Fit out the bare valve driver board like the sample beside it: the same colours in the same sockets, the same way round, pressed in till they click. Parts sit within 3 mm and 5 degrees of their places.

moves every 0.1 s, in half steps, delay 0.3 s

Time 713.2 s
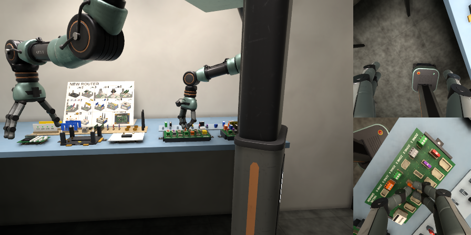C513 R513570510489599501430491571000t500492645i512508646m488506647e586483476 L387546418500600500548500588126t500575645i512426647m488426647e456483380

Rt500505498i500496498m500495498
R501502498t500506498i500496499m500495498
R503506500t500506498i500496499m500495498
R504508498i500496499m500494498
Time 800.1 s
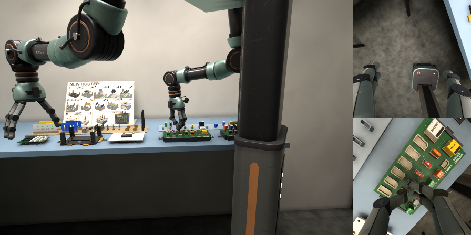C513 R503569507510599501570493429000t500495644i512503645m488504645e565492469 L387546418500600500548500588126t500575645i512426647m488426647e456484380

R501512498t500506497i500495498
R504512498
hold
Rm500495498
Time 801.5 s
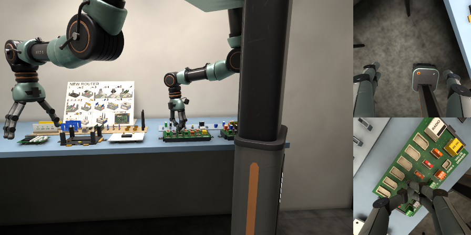C513 R503571507510600501570494429000t500496643i512503645m488503645e565492469 L386546418500600500548500588126t500575645i512426647m488426647e456484380

R505508496
R505512496
R507516498
R510520497
R510524497
R510526497
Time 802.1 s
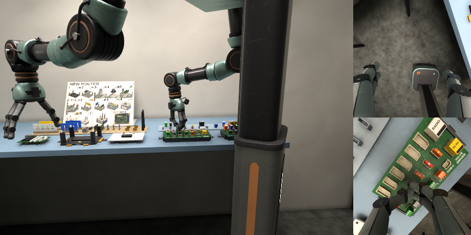C513 R503571507510600501570494429000t500496643i512503645m488503645e564492469 L387546418500600500548500588126t500575645i512426647m488426647e456483380

R508526499
R510526497
R511528496
R511530496
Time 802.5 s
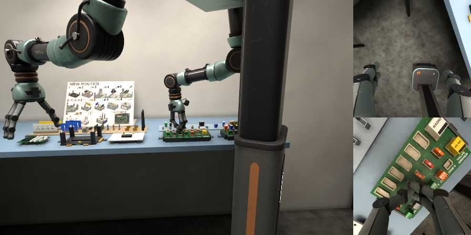C513 R503572507510600502570494429000t500496642i512504645m488503645e564492469 L387546418500600500548500588126t500575645i512426647m488426647e456483380

hold
hold
hold
R510518497
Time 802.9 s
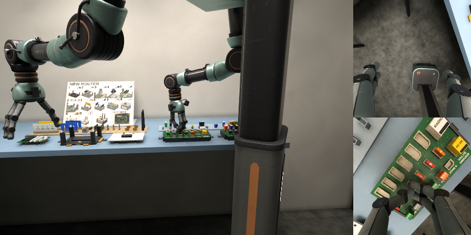C513 R503573507509600502570495429000t500497641i512505644m488503645e564492469 L387546417500600500548500588126t500575645i512426647m488426647e456483380

R507508498
R504500498
R501492498t500504499i500495499m500497498
R501488498t500501499i500499499m500499499
R500486500t500500499i500501499m500499500
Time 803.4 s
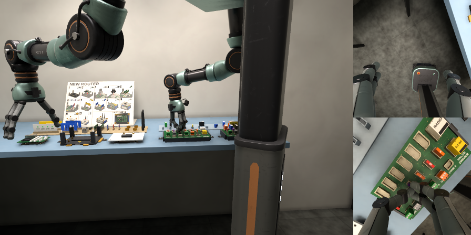C513 R503572507510599501570494429000t500496642i512504645m488503645e564492469 L386546418500600500548500588126t500575645i512426647m488426647e456484380

R500478500t500499499i500502499m500501500
R500470500t500496500i500505500m500505500
R499474512502504501500t500485502i500515502m500516501
R495484529500510503500t500481503i500519502m500520501
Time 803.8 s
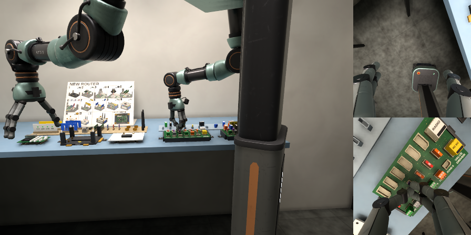C513 R503569507510599501570493429000t500495642i512504644m488504645e565492469 L387546418500600500548500588126t500575645i512426647m488426647e456484380

R487492563502520504500
R481498594504532505500t500490502
R477498613502544507500t500495501i500504500
R475498619502552507500i500502500m500502500
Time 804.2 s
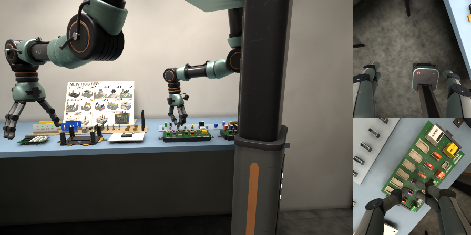C513 R501566513509600501565495424025t500479645i512521646m488520646e565491476 L387546418500600500548500588126t500575645i512426647m488426647e456484380

R474496623504556508500
R474500621504554508500
R478510609501544508500
R481520594502534507500
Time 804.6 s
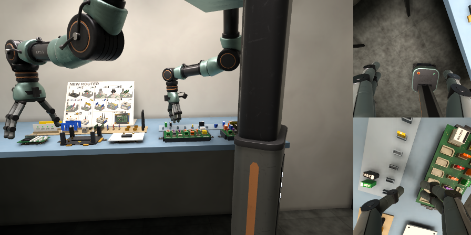C513 R496566539504600501534499406033t500474646i512525646m488524646e557488494 L386546418500600500548500588126t500575645i512426647m488426647e456484380

R488524566502522504500
R493520532500510503500
R498510509
hold
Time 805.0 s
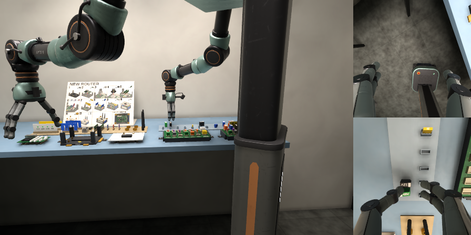C513 R491569559500600500509500400034t500474646i512525646m488525646e544482506 L387546418500600500548500588126t500575645i512426647m488426647e457484380

R502498497
hold
hold
hold
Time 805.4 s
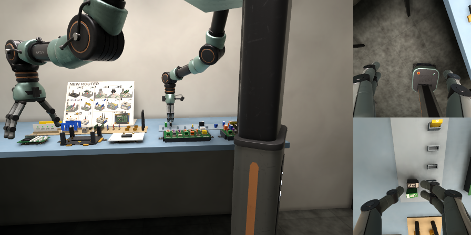C513 R491571560499600500507501400034t500474646i512525646m488525646e542482507 L387546418500600500548500588126t500575645i512426647m488426647e457484379

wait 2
R502500497500502500500
R502506497500504500500
R502512497
R501516498500502500500
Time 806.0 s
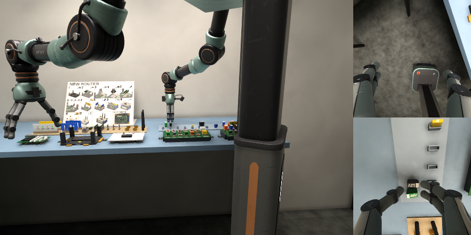C513 R491571560499600501507501400034t500474646i512525646m488525646e542482507 L387546418500600500548500588126t500575645i512426647m488426647e457484380

R503518500
R501514498t500505500i500496500m500496500
R501510498i500495500
R501506498t500505500m500496500
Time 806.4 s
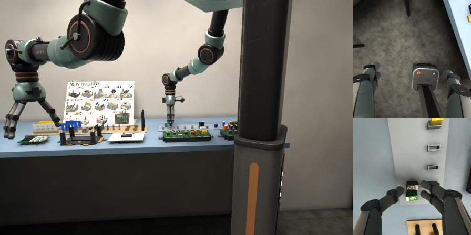C513 R491574560499600500505500400034t500474646i512525646m488525646e540481507 L387546418500600500548500588126t500575645i512426647m488426647e457484380

Rt500501500i500499500m500499500
Rt500504499i500498500m500498500
hold
hold
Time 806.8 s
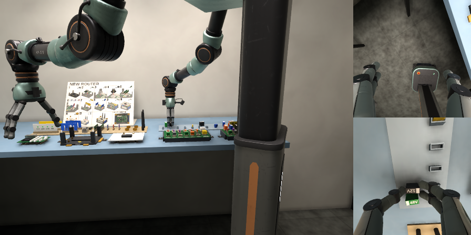C513 R491577560499600500505500400026t500479646i512521647m488521646e538481507 L387546418500600500548500588126t500575645i512426647m488426647e457484380

R502480497i500497499m500497499
R502460497
R510440490
R520430477t500503499
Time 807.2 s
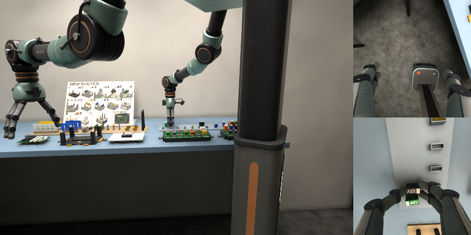C513 R491577560499600500505500400024t500480645i512521647m488521647e539481507 L387546418500600500548500588126t500575645i512426647m488426647e457484380

R544450448
R566474420t500504499i500497499
R582494402
R588498394500498500500
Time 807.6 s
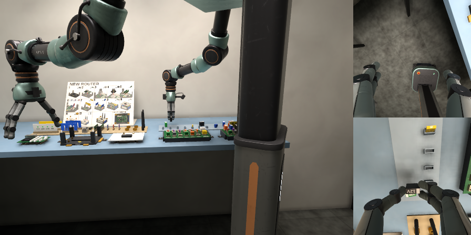C513 R494565557499600501505501400024t500480645i512520646m488520646e554483505 L387546418500600500548500588126t500575645i512426647m488426647e457484380

R590500392m500497499
R583502397497498500500
R572514412497498500500
R556524430
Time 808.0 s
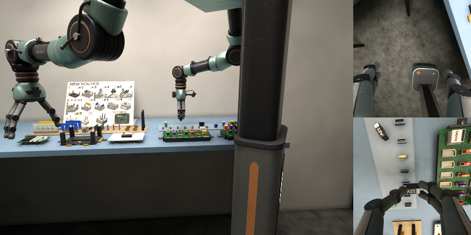C513 R511563537500600501506501400024t500480645i512520646m488520646e579481496 L387546418500600500548500588126t500575645i512426647m488426647e456484380

R534528458
R513524482
R502514497
hold
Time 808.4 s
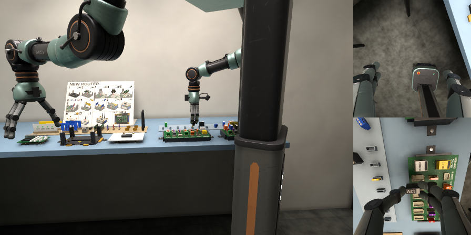C513 R524567521499600500507500400023t500480645i512520646m488520646e591477488 L387546418500600500548500588126t500575645i512426647m488426647e456483380

hold
hold
hold
hold
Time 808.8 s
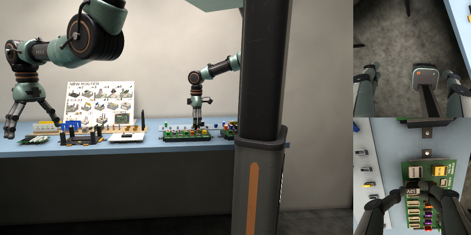C513 R525570520499600500507500400023t500480645i512520646m488520646e590478487 L386546418500600500548500588126t500575645i512426647m488426647e456483380

R501500498498500499500
R501502498
R501502498
R503504500
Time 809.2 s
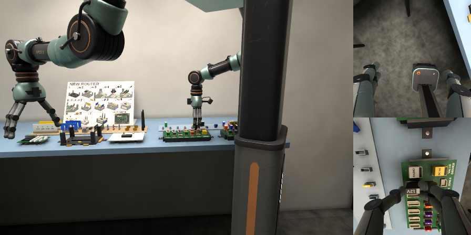C513 R525570520499600500507500400023t500480645i512520646m488520646e590478487 L387546418500600500548500588126t500575645i512426647m488426647e456483380

R503504500
R501504498
R500502497
hold
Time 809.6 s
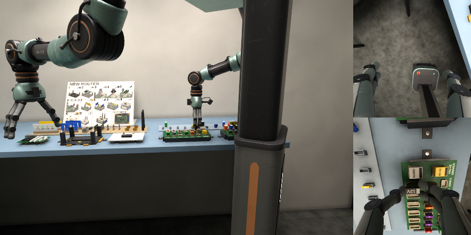C513 R525571520500600499507499400023t500480645i512520646m488520646e590478487 L387546418500600500548500588126t500575645i512426647m488426647e456483380

hold
R500500500
hold
R501500498
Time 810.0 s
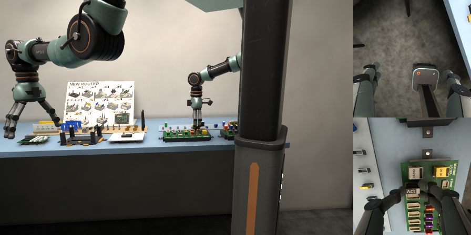C513 R525571520500600499507499400023t500480645i512520646m488520646e589479487 L387546418500600500548500588126t500575645i512426647m488426647e456483380

hold
R502500497
hold
hold
